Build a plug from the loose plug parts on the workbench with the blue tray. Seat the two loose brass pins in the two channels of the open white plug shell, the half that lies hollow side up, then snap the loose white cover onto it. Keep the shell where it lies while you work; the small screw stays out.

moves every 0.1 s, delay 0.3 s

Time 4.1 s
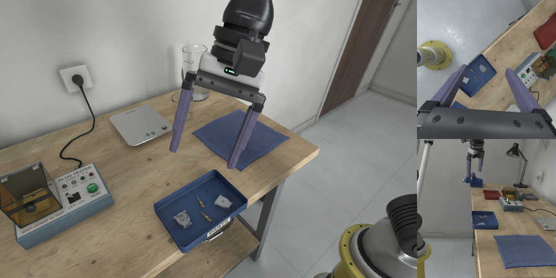C540 R503564314472593477404474514080e591509310

hold
R500501500501498501500
R500504501503494502496
R500508502507486504500
R500512503512478507494
R500516504516471509500
R499521506520464510494
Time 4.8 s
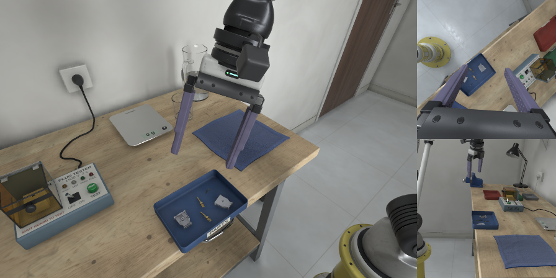C540 R503565315471593478404472507076e591509309

R499523507523460510500
R499523506524459508494
R499522506524459507500
R500522506525459505494
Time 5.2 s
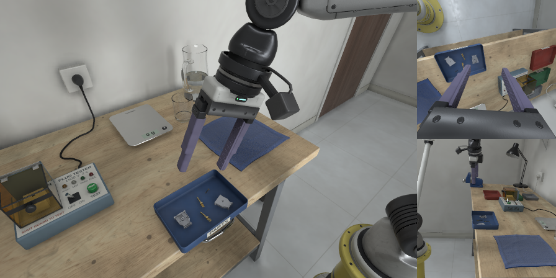C540 R502573317466593488418465455064e594509308

R500522506526459504500
R499522507527459503494
R499523507527460501500
R500522506527461499494
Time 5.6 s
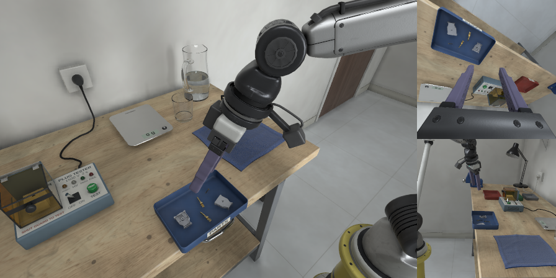C540 R502583319461592500466486407052e596510307

R500522506528461498500
R499522506529461497493
R499522506529462495500
R500522506529463494494
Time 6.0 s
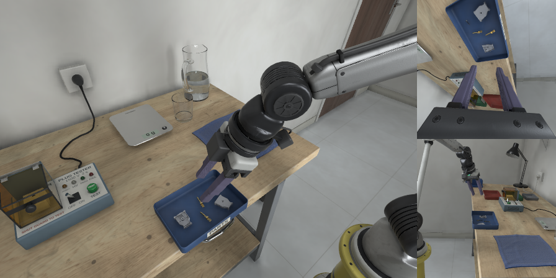C540 R502593322457589513525525407040e597511307

R500522506529463492500
R500522507530464491494
R500522507531465490500
R500521506531465488500
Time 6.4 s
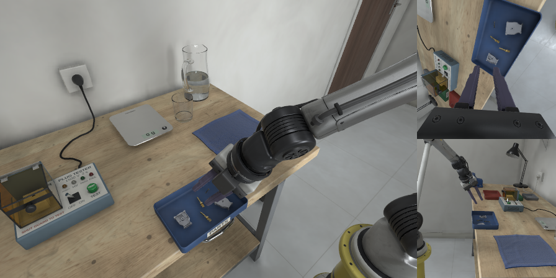C540 R502602325453584525571553454027e595512306

R500521506531466487500
R499521507531467486500
R499519506529470486500
R500516505525476487500
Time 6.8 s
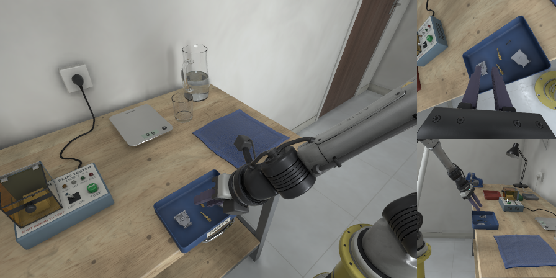C540 R502612327450578537587544523021e590516306

R500511503518482490500
R499507502512489494500
R500504501506494497500
R500502500502498499500
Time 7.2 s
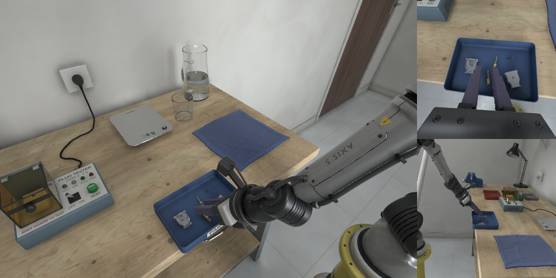C540 R501620330448572546573509568021e583520304

hold
R500500500
hold
R500501500
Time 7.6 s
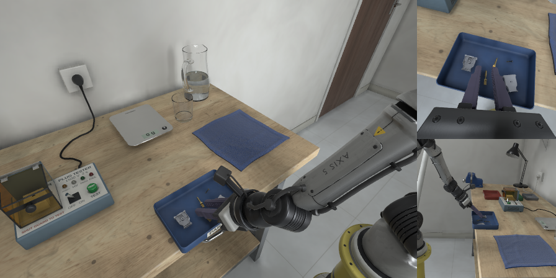C540 R501622330447570548567500574021e581522304

R500503500
R500506501
R500508501
R500508500
R500509500
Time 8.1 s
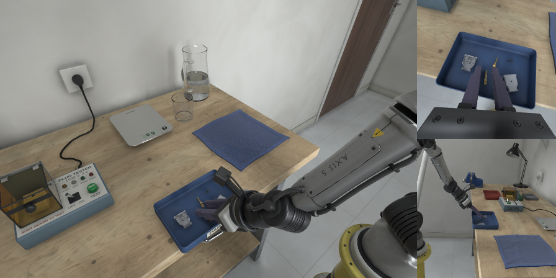C540 R501623330448570548568500574021e581522304

R499508500
R500506500
R500503500
hold
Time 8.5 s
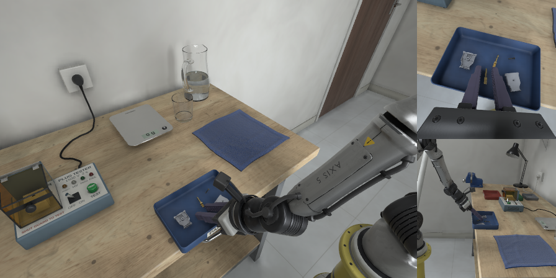C540 R501626330448570548568500574021e579524304

hold
R500500500500500500479
hold
hold
hold
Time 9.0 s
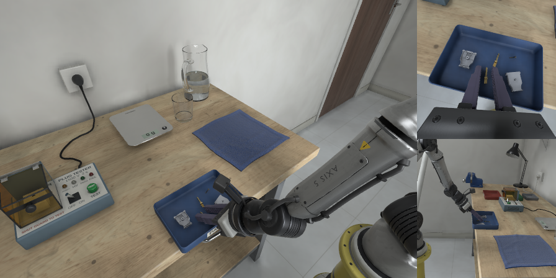C540 R501628330447570548568500574021e578525304

hold
R500496500
R498492500
R492491501501503500500
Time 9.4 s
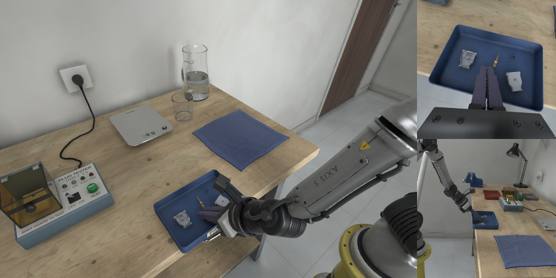C540 R501628330447570548568500574002e578525304

R485491503502506501500
R477494505503508503500
R473498506503510503500
R476501505503509503500
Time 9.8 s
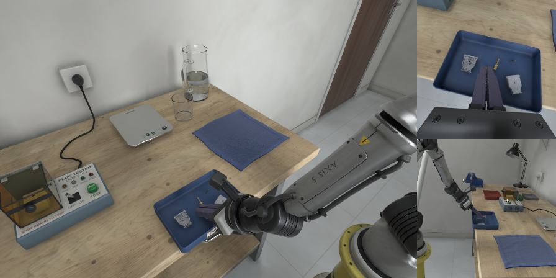C540 R499624331449570550570499572002e577524304

R483502503502506502500
R491503501501503501500
hold
R500501500
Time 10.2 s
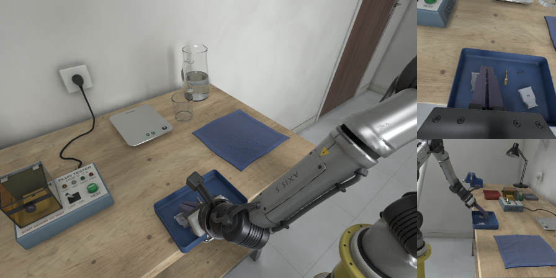C540 R489624333453566559579500562002e566527301

hold
hold
hold
R500501501
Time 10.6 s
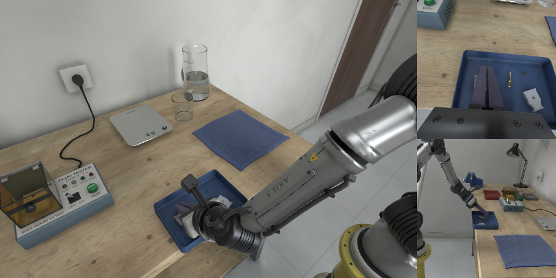C540 R487625333454565561579500561002e563529301

hold
R500502500
R500503500
R500504500
R500504500
R500503500
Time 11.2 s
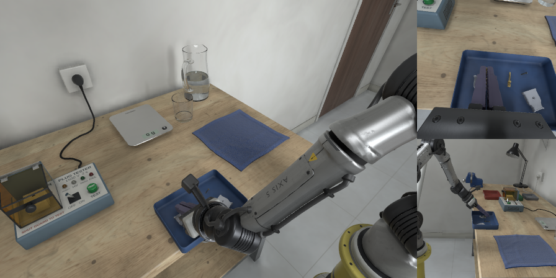C540 R487625333454565560580500561002e563529301

R500503500
hold
hold
hold
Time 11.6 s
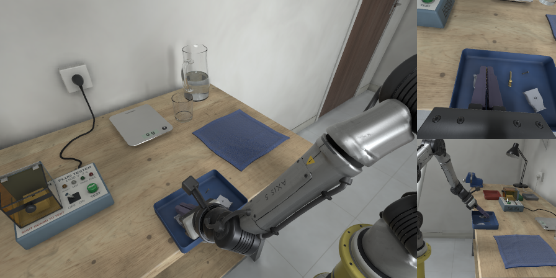C540 R487626333454565561580500561002e563530301

R500501500
R500500500500500500510
R500500500500500500506
R500499500
R500495500
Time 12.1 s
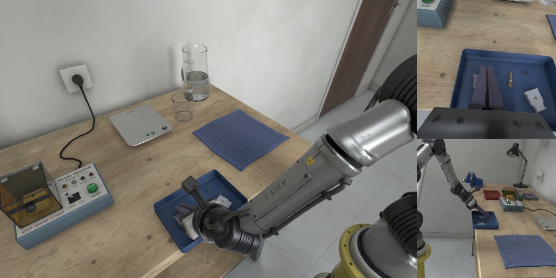C540 R487626333454565561580500561002e563530301

R501490501
R506488504499502500500
R511490508498504499505
R518494513498506498500
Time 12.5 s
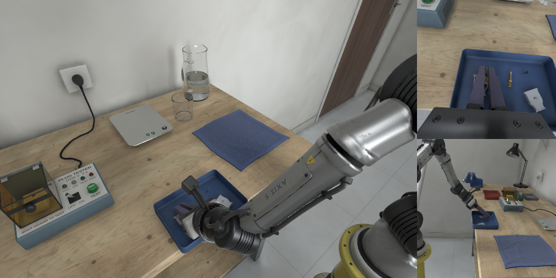C540 R487625333454565561580500561007e563529301

R522498517497507498511
R520500515497507498500
R514501510498505499500
R508501505499503499500
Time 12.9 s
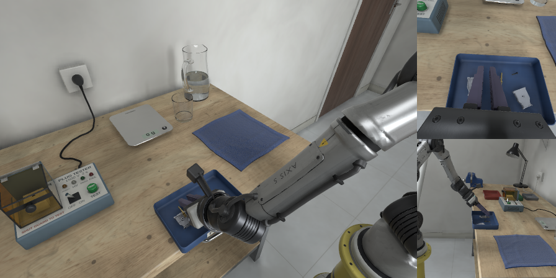C540 R492621337458567561583500556012e567525303

R503500502
hold
hold
R500502500
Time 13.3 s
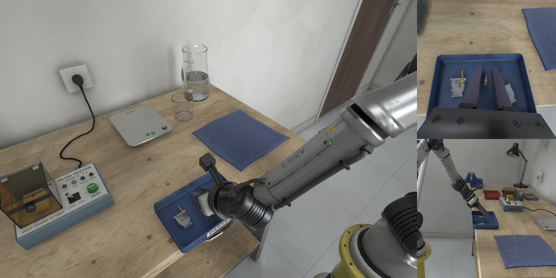C540 R498621341464570562587500550020e570524304

R499504500
R499507499500499500500
R500509499
R500510500
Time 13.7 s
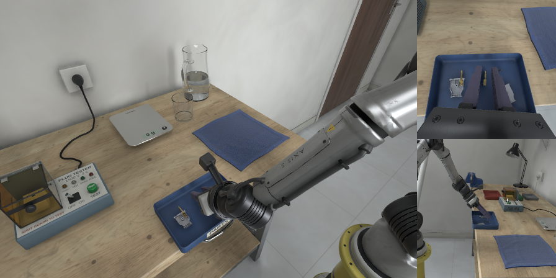C540 R499622342464570562587500550020e570524305

R500510500
R500508500
R500505500
hold
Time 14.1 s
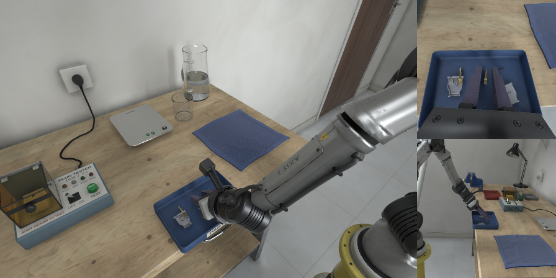C540 R498626341464570562586500550020e568526304

R500501500
R500500500500500500480
hold
hold
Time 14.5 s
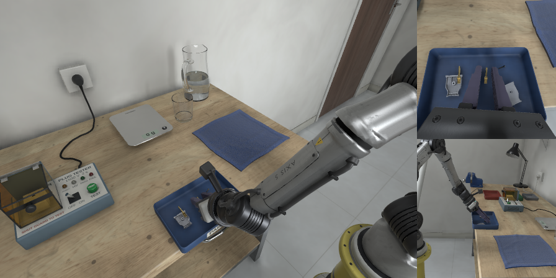C540 R498628341464570562586500550020e567527304

hold
hold
R500497500
R499493499
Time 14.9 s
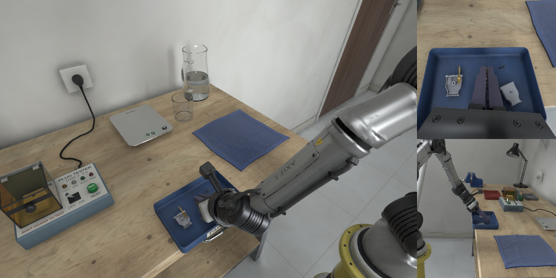C540 R498628341464570562586500550002e567527304

R493490495501498501500
R485490489502496501500
R476493482503494502500
R470498478504493502500
R473501480503493502500
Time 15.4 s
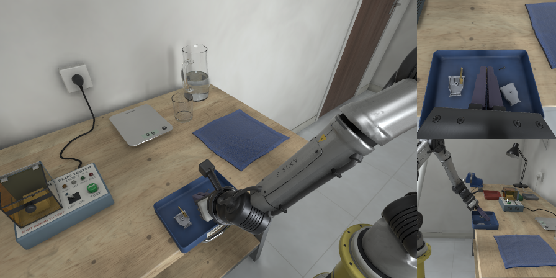C540 R497625340463569562586500551002e568526304

R481502485502495502500
R490503492501497502500
R497503497
R500502500
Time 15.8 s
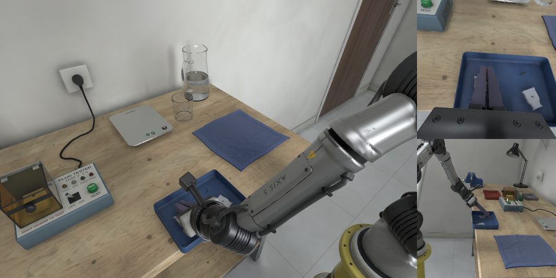C540 R486624332456565561581500559002e562528300

hold
R500500500
hold
hold
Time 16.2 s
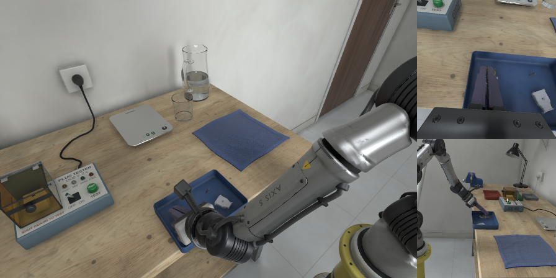C540 R483625330453564561579500561002e561530299

hold
R500501500
R500503500
R500504500
R500504500
R500503500
R500502500
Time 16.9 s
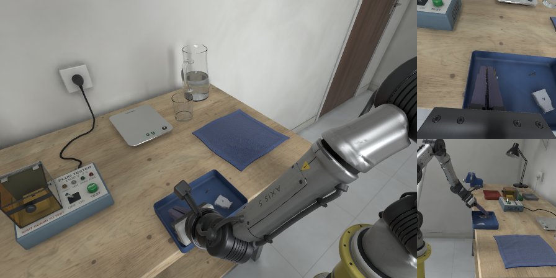C540 R483625330453564561579500561002e561530299

R500503500
R500503500500500499500
hold
hold
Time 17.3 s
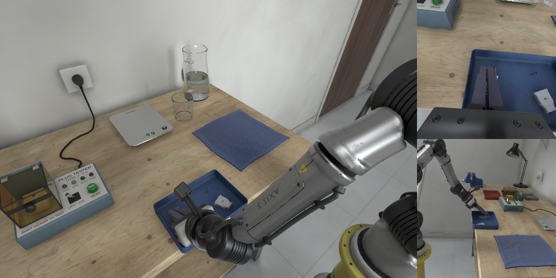C540 R483626330453564561579500561002e560531299

R501501500
R501500500500500500510
R501500500500500500506
R500500500
